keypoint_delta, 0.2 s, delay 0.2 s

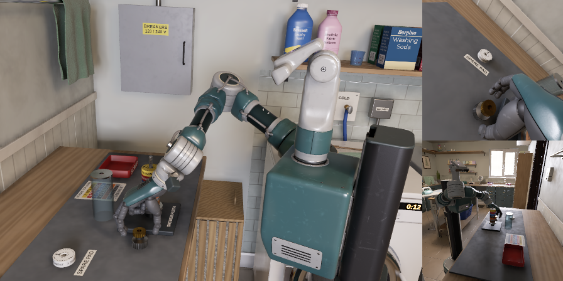R -150 526 772, 1 100 -1, -100 1 -4, 61, tips 14 9 124, 24 84 126, 6 85 125, -10 39 64, -22 40 56. Base. Camera 580, 2 34 94, 100 -5 0

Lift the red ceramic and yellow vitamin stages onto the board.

R500486501505499498496499499t500500500i500500500m500500500r500500501l500500502 B500500500
